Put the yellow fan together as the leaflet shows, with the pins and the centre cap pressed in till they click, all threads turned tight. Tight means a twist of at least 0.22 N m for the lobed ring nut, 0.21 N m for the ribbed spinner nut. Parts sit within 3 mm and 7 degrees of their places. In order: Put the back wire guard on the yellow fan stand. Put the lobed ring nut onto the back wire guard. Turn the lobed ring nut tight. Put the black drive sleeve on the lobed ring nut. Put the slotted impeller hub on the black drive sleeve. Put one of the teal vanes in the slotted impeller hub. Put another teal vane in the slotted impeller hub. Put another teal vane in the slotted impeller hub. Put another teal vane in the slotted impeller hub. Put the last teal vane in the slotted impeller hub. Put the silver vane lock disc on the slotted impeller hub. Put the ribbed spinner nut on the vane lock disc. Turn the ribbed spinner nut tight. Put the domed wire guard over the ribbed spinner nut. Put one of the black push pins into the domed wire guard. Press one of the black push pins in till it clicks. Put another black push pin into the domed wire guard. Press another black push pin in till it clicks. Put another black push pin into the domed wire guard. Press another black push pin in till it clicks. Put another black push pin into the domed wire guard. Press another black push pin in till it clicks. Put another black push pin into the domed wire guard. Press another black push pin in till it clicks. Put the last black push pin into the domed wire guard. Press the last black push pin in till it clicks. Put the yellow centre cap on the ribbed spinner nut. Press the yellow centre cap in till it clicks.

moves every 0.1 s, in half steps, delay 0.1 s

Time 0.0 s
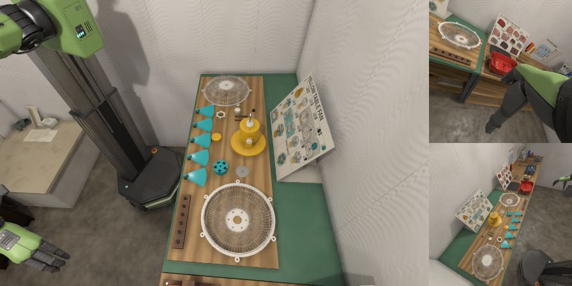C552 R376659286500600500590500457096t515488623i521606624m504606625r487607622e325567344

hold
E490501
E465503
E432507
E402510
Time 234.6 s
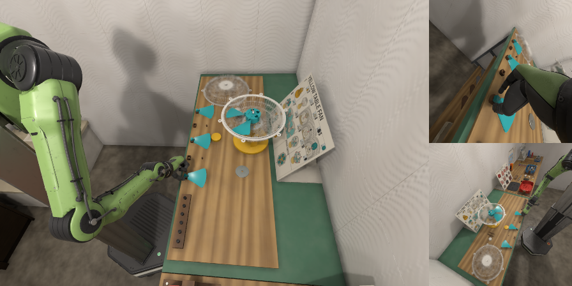C552 R452714373535594495513501599015t515526624i516568625m507544574r490540566e412628295

R500502500500500500500
hold
hold
Rt500504500i500496500
Rt500505500i500495500
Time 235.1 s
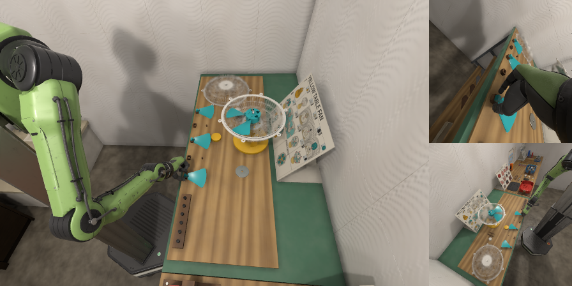C552 R452715373535594495514501599015t515526624i516568625m507544574r490540566e411628295

Ri500495500
Rt500504500i500495500
Rt500504500i500495500
Rt500504500i500495500
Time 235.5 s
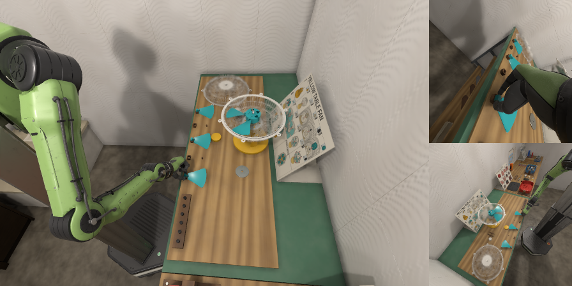C552 R452715373535594495514501599008t515531624i516563626m507544574r490540566e411628295

Rt500504500i501494500
Rt500504500i500499500
Rt500505498i501493497
R500502500t502516494i503483493m500500497r500500497
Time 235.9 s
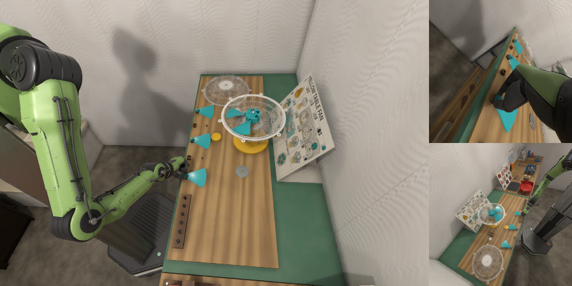C552 R452715373535594495514501599003t515534625i516560626m507544574r490540566e411628295

Rt503525489i505473488
Rt503527488i505473487m500500497r500500497
Rm500500497r500500497
Rm500500497r500500497
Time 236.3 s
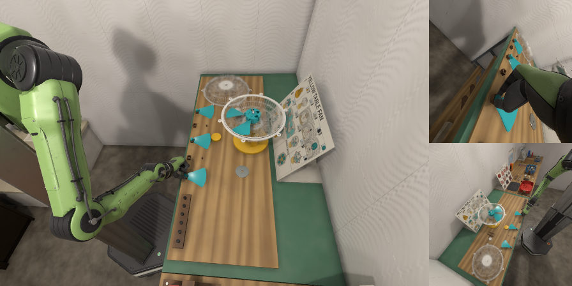C552 R452715373535594495514501599001t515535624i516558625m507544572r490540563e411628295

R500498500t503525489i505473487m500500497
R500490500m500500497r500500497
R500482500
R500476500500500503500m500500497r500501497
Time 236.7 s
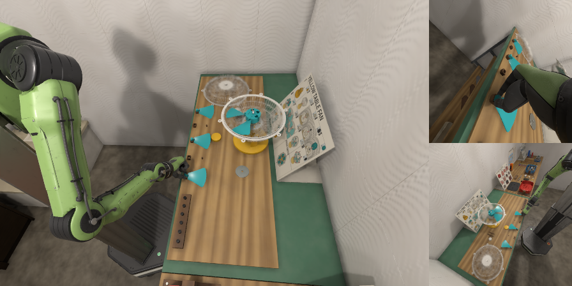C552 R452714373535594495513501599000t515536624i516558625m507544568r490540560e412628295

R500474500
R500472500500500503500m500500497r500501498
R500472500
hold
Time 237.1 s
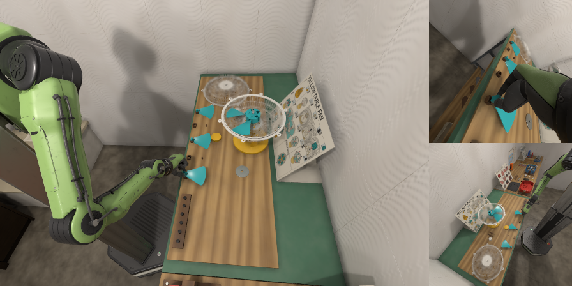C552 R452709373533594495513501599001t515536624i516558625m507544565r490541557e415624292

R500494500500500500500m500501499r500502499
hold
hold
R512492505496502499500
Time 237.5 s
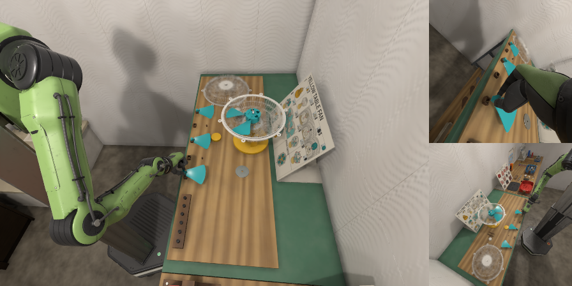C552 R452707373532595495513501599001t515536624i516558625m507545563r490543556e417623291

R528484511493504496500
R547470519487506494500
R560458522484512491500
R571448524481518489500
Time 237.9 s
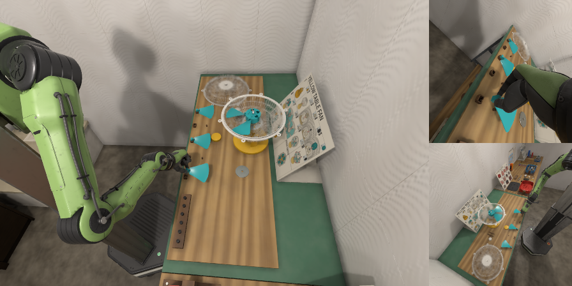C552 R458703375534593489516506599001t515536624i516558625m507545563r490544556e422623293

R576444522482522487500
R576440522483526486500
R576438522486528486500
R576436522489530485500
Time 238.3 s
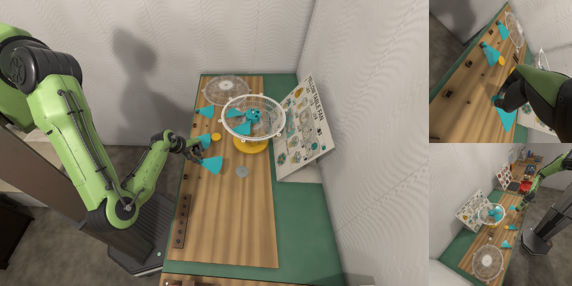C552 R473691379538588471532516593001t515536624i516558625m507545563r490544556e434625300

R574434521492532485500
R574432524496534486500
R576432528499532486500
R577436536503528487500
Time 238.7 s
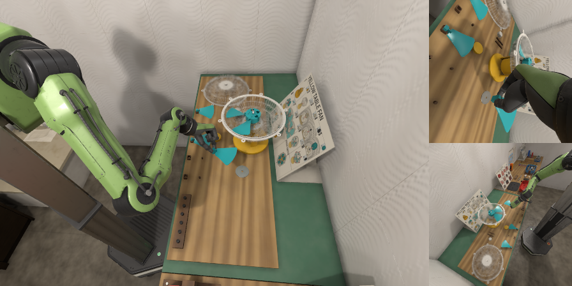C552 R488678383538582458554517582001t515536624i516558625m507545563r490544556e444629311

R577440545506524490500
R580446555511522491500
R580454560514520493500
R579460562517518496500
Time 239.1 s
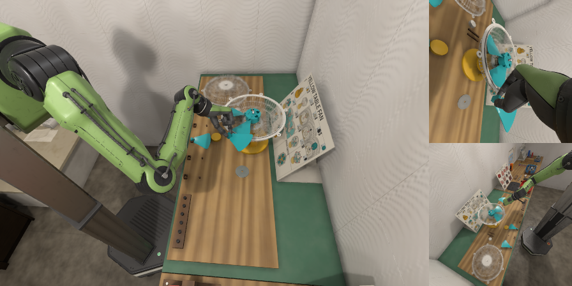C552 R505665393536582454570509571001t515536624i516558625m507545563r490544556e453632327

R576464565517516499500
R578466566517516501500
R576474568519514503500
R572490564517510504500
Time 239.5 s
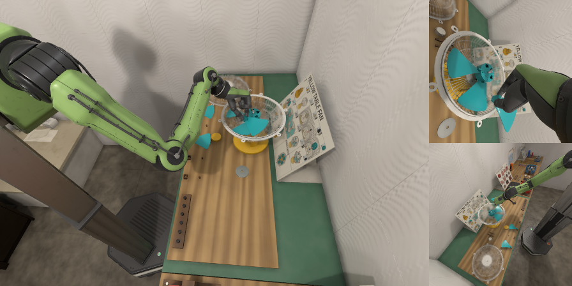C552 R519659405531586459578502563001t515536624i516558625m507545563r490544556e459633346

R560510553515508505500
R535528533510504503500
R514538512506500502500t504526489
R500538500503498500500
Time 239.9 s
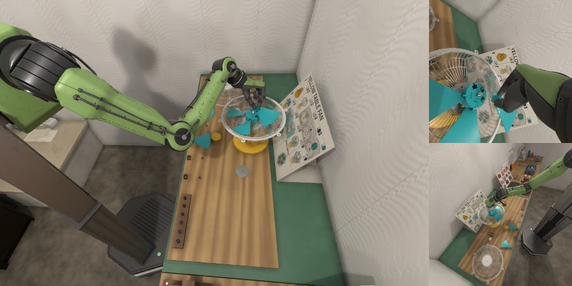C552 R533659419524592467583498556001t515536624i516558625m507545563r490544556e462631361

R497530497
R498516499501498498500
R500506500
hold
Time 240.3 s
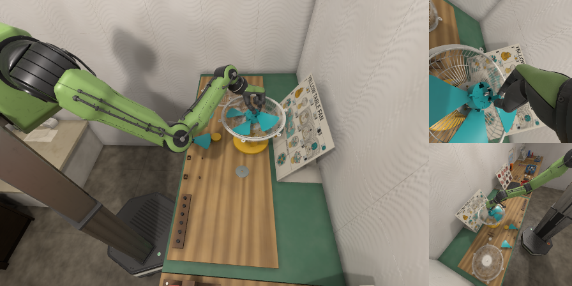C552 R533665419524592469582498557001t516536624i516558625m507545563r490544556e460633360

hold
hold
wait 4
R500506500499498502500
R500512500
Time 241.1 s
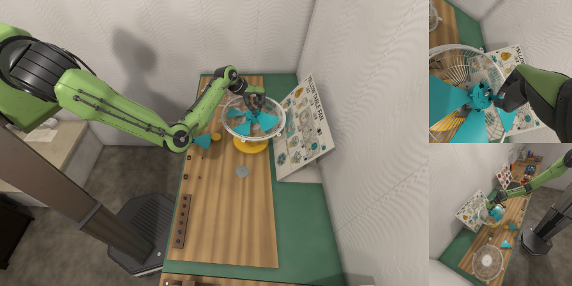C552 R533665419524592469582498557001t516536624i516558625m507545563r490544556e460633360

R499512502500498500500
R497510500500498500500
R498508499
R500508500
